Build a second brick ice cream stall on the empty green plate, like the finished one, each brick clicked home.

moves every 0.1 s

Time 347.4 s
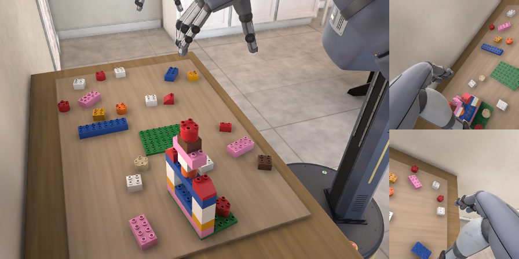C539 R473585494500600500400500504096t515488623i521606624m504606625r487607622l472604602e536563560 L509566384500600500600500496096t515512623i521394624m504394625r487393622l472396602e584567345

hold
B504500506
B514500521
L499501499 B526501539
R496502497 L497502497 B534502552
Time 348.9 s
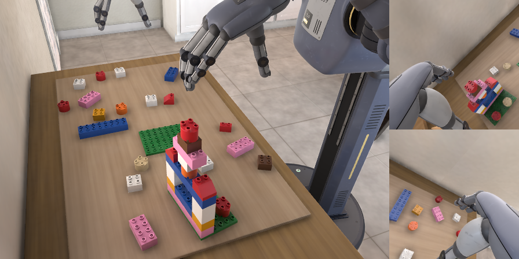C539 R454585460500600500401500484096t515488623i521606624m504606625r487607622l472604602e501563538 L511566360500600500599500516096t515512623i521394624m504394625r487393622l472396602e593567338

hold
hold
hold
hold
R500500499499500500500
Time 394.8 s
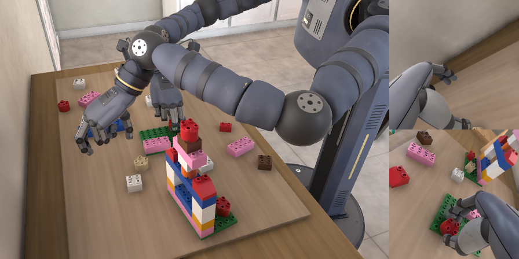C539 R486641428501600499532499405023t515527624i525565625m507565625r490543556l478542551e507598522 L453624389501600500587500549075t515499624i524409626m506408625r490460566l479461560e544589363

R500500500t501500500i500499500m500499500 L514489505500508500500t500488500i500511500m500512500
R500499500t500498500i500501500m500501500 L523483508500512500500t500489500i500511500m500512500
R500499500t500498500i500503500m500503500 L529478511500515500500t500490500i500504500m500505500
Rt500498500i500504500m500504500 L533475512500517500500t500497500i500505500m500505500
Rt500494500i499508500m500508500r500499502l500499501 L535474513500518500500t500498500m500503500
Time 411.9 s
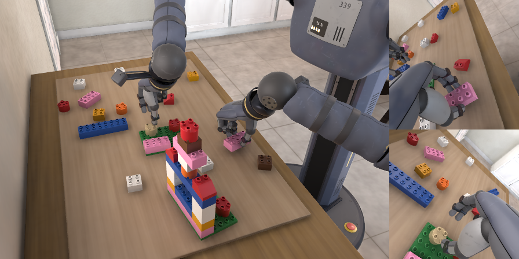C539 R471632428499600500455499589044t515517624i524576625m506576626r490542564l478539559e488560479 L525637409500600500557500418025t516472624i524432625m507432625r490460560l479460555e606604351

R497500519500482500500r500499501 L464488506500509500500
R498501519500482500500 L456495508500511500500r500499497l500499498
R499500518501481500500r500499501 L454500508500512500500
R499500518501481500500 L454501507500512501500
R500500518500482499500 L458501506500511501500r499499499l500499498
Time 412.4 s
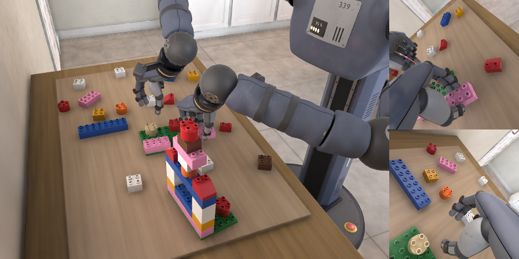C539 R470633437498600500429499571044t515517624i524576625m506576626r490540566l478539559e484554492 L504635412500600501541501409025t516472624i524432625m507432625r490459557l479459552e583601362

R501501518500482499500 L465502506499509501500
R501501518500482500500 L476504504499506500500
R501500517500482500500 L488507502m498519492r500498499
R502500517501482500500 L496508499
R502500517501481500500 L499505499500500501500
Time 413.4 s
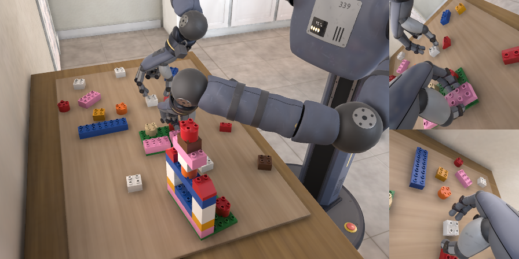C539 R471633456499600500400499506044t515517624i524576625m506576626r490540566l478539559e482553526 L492638413500600500532500405025t516472624i524432625m506432625r490457556l478458551e572599371

R504501517500482500500
R505501516500481500500e510513540
R506500516500481500500e513518542
R505500516500482500500e515517541
R505500516500482500500e517512538
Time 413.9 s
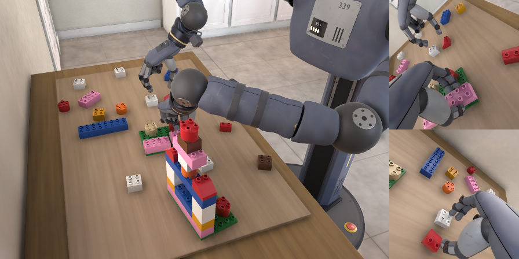C539 R474633465499600500404499471044t515517624i524576625m506576626r490540566l478539559e488560547 L492638414500600500532500405025t516472624i524432625m506432625r490457556l478458551e572599371

R507501515500482500500
R508501515500481500500 L501501500
R507500516500481500500
R507500516500482499500
R507501516500482499500
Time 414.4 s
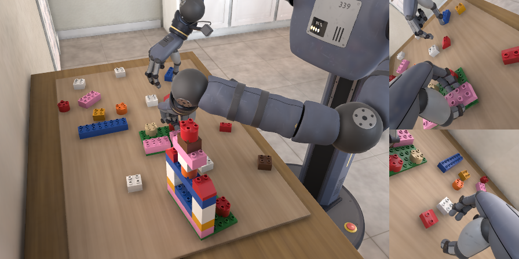C539 R478634474500600500420500441044t515517624i524576625m506576626r490540566l478539559e499565566 L492638414500600500532500405025t516472624i524432625m506432625r490457556l478458551e572599371

R508501515500481500500
R509501514500481500500
R509500514500481500500
R509500515500482500500
R510501515501482500500
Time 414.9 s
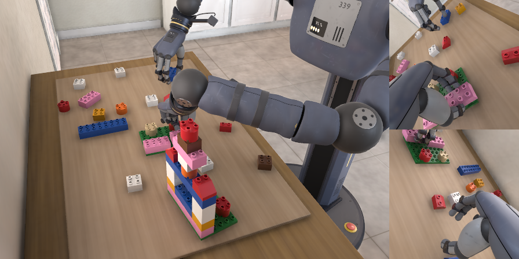C539 R482634481500600500442499419044t515517624i524576625m506576626r490540566l478539559e512572579 L492638414500600500532500405025t516472624i524432625m506432625r490457556l478458551e572599371

R510501514501481500500
R510500514500481500500
R511501514500481500500
R511501514500481500500
R512501514500481500500
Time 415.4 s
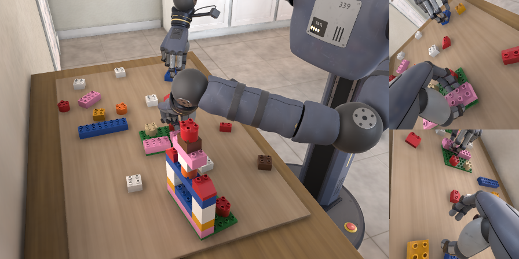C539 R487635489500600500473500404044t515517624i524576625m506576626r490540566l478539559e523575585 L492638414500600500532500405025t516472624i524432625m506432625r490457556l478458551e572599371

R512500513500481500500
R512500513501481500500
R513501513501481500500
R513501512500482500500
R511500511500484499500
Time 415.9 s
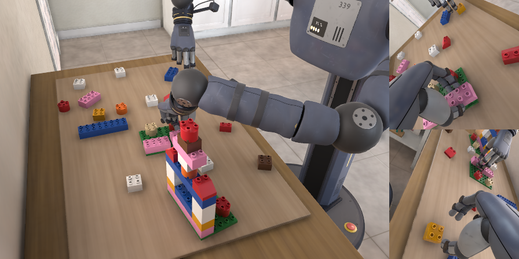C539 R495635496499600500510500401044t515517624i524576625m506576626r490540566l478539559e528576588 L492638414500600500532500405025t516472624i524432625m506432625r490457556l478458551e572599371

R510500509500486499500
R509500508500488500500
R506500506500492500500
hold
R501500500500499500500
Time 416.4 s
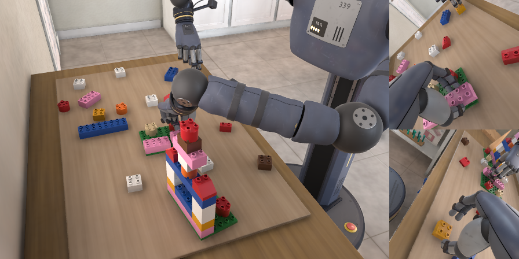C539 R498635499500600500525500403044t515517624i524576625m506576626r490540566l478539559e530577588 L492638414500600500532500405025t516472624i524432625m506432625r490457556l478458551e572599371

hold
Lt503465485i497519494
hold
R500500500
L501500500
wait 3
L499501499
L498502498501501500500
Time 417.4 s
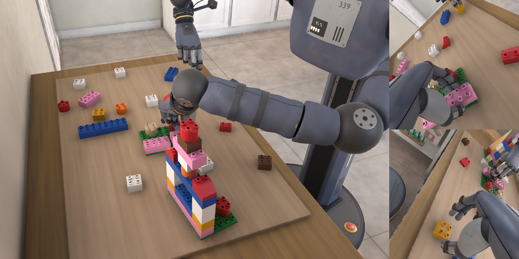C539 R498635499500600500525500403044t515517624i524576625m506576626r490540566l478539559e530576588 L492638413500600500532500405026t515472624i523432625m506432625r490457556l478458551e572599371

L497502498502501500500
L497502498
hold
L500501500
L500502500
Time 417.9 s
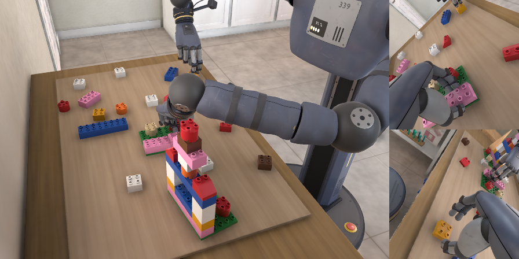C539 R498635499500600500525500403044t515517624i524576625m506576626r490540566l478539559e530576588 L491639413500600502531502405025t515472624i523432625m506432625r490457556l478458551e572599371

L500504500
L500505500
L501507500
L501510500500500499500
R499501500 L500512500
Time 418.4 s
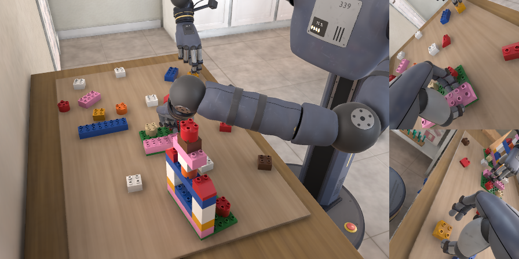C539 R498635499500600500525500403044t515517624i524576625m506576626r490540566l478539559e530576588 L491640413499600502531502405025t515472624i523432625m506432625r490457556l478458551e572600372

R499505499 L500515500
R499510499e498503498 L501517500
R498513499 L501517499m499517494
R498514499
R499513500 L501509499
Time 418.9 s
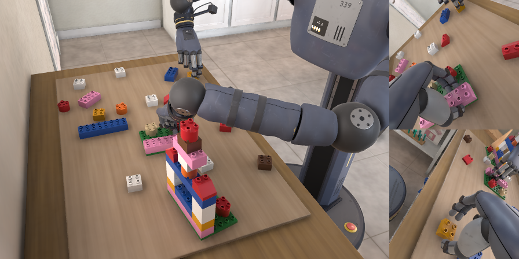C539 R498640499500600500525500403044t515517624i524576625m506576626r490540566l478539559e529577588 L491641413499600502531502405025t515473624i523433625m505433624r490457556l478458551e572600372

R499511499 L500505499
L500505499
hold
hold
R499500500
